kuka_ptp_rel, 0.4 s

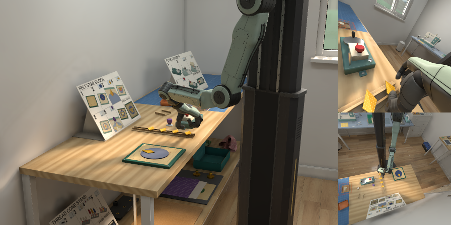R joints 95 12 79 -38 -102 121, -94 -431 40, -12 -13 -98, -81 59 2, 25, tips 22 26 129, 22 87 131, 8 53 89, -14 48 79. Torso joints 794. Base. Camera 1577 791 746, -75 -60 -29, -63 78 0

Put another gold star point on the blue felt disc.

PTP_REL {A1 0.33, A2 1.06, A3 -2.40, A4 0.57, A5 -0.10, A6 1.64}
GRIP(24.5)
